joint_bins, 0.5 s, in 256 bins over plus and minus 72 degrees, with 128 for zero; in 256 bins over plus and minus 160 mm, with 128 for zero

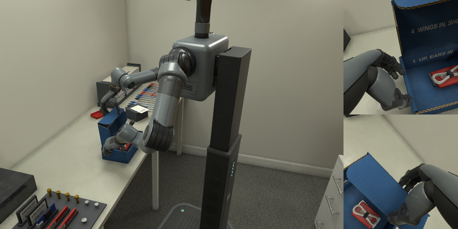R joints 50 19 -67 94 35 -80 55, 506 100 219, -24 -10 -97, 88 39 -26, 56, tips 18 9 124, 27 82 125, 6 81 124, -16 82 121. L joints -20 54 -40 114 -16 -32 103, 391 219 86, 11 -42 -90, -94 -35 5, 47, tips 17 -15 123, 26 -78 125, 6 -79 125, -15 -80 121. Torso joints 821. Base. Camera -386 1095 865, 41 -79 -45, -88 -47 2

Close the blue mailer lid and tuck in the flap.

105 142 111 150 75 145 151 73 129 141 126 127 120 127 128 122 127 129 123 128 128 128 128 128 128 128 128 127 128 129 129 128 128 128 128 128 128 128 128 128 128 128 128 128
